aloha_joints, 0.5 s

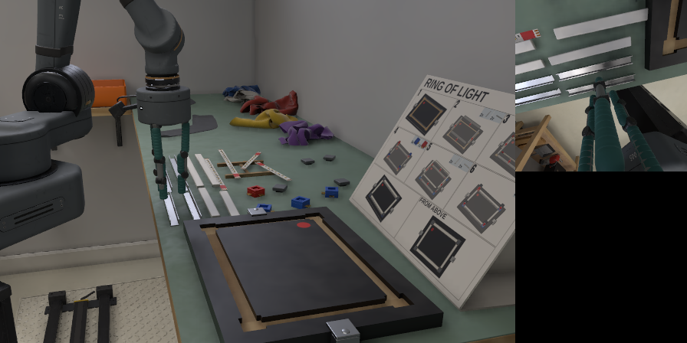R joints -15 74 1 147 -8 37 -55, 314 -125 48, 1 0 -100, -26 -96 -1, 35. Torso joints 717. Base. Camera -425 -749 381, 83 47 -30, 50 -87 0
[-0.258, 1.294, 0.011, 2.564, -0.146, 0.654, -0.956, 0.27, 0.717, 0.000, 0.000, 0.000]

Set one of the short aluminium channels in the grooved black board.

[-0.323, 1.365, 0.052, 2.562, -0.147, 0.607, -0.938, 0.27, 0.716, 0.000, 0.000, 0.000]
